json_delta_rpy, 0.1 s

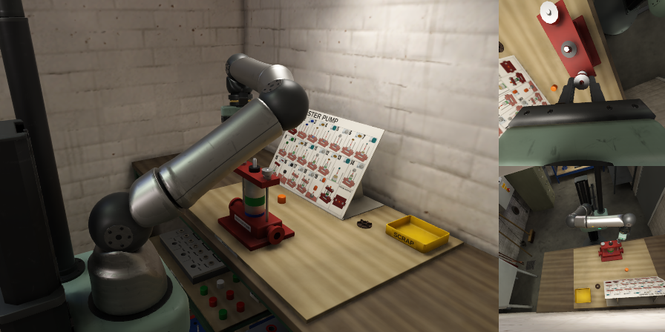R 447 242 248, -5 -14 -99, -94 35 0, 27. Base. Camera -92 -689 597, 48 80 -35, 85 -52 -1

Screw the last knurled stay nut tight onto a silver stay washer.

{"arm": {"position": {"x": 0.0, "y": 0.3, "z": -0.8}, "rotation": {"roll": -0.9, "pitch": 0.2, "yaw": 0.0}, "grip": 0.00}}
